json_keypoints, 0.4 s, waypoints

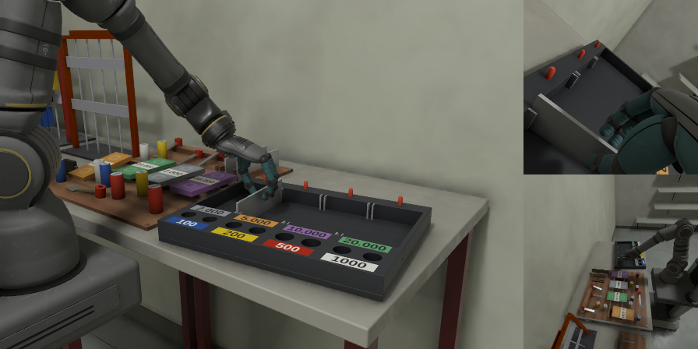R 415 -143 45, 16 -12 -98, 6 -99 13, 19, tips 12 24 104, 18 57 105, 3 53 106. Base. Camera -228 -644 324, 76 59 -29, 61 -79 -1
{"arm": {"points": [395.8, -128.7, 162.9, 413.7, -124.2, 42.8, 416.3, -162.5, 48.0], "thumb": [12.4, 23.9, 104.4], "index": [17.8, 57.3, 105.1], "middle": [2.6, 53.1, 105.6]}, "base": [0.0, 0.0, 0.000]}

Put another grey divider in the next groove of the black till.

{"arm": {"points": [406.3, -119.5, 205.4, 424.0, -115.4, 85.2, 426.5, -153.0, 90.3], "thumb": [12.4, 24.5, 104.5], "index": [17.8, 54.9, 105.3], "middle": [3.4, 54.2, 105.5]}, "base": [0.0, -0.1, 0.000]}
